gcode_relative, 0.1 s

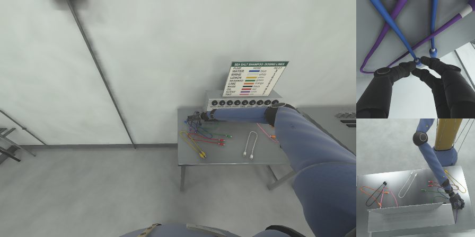R 1058 -143 887, 57 49 -66, -44 86 25, 0, tips 0 -11 175, 15 20 178, -15 0 173. Base. Camera 143 -8 1748, 73 -1 -69, -1 -100 0

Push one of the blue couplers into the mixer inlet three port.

G91 G1 X-1.4 Y-0.3 Z7.7
M100 (thumb) 0.0 -5.0 3.0
M100 (index) 0.0 4.0 2.0
M100 (middle) 0.0 4.0 2.0
